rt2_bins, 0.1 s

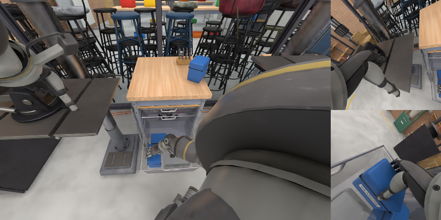R 486 -230 493, 6 -8 -100, 56 83 -3, 81, tips 6 3 105, 18 110 90, 2 103 100, -13 99 97, -26 105 71. L 573 -50 1073, 4 -9 -100, -100 6 -4, 81, tips 13 10 103, 18 -89 104, 3 -90 105, -11 -90 102, -24 -88 86. Head -48 47. Camera 249 -59 1258, 46 -50 -73, -74 -67 0

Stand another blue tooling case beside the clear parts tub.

0 128 128 118 128 128 128 16 128 128 128 128 128 128 128 128 128 128 128 128 128 128 128 128 128 128 128 128 128 0 128 128 128 128 128 128 128 128 128 128 128 128 128 128 128 128 128
